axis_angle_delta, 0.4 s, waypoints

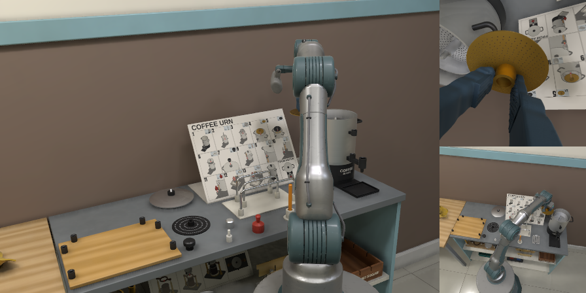R 611 -345 1128, 40 -21 -89, 48 88 1, 27. Base. Camera -759 573 1550, 87 -37 -33, -40 -91 -4

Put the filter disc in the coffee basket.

position: -1.4 -12.9 -1.3; rotation: -0.02 0.01 -1.00 10.9; gripper: 0.1
base: 0.0 0.0 0.0
